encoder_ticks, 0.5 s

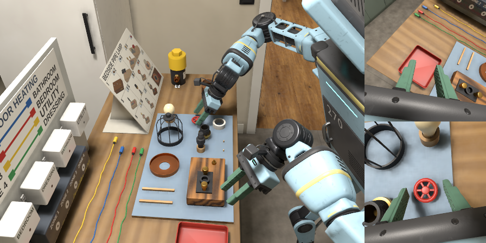R joints 93 75 -94 122 45 -59 -114, 479 -372 45, 53 -5 -85, -9 -100 0, 64. L joints 108 44 -79 129 -130 96 84, 507 177 239, 70 7 -71, 9 -100 -1, 35. Torso joints 461. Base. Camera 680 700 927, -10 -76 -64, -99 16 -4
3111,2903,975,3439,2561,1374,755,64,3282,2551,1146,3513,573,3142,3005,35,461,0,0,2048

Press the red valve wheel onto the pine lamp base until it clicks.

3100,2894,973,3425,2550,1384,759,64,3282,2551,1146,3513,573,3142,3005,35,461,0,0,2048
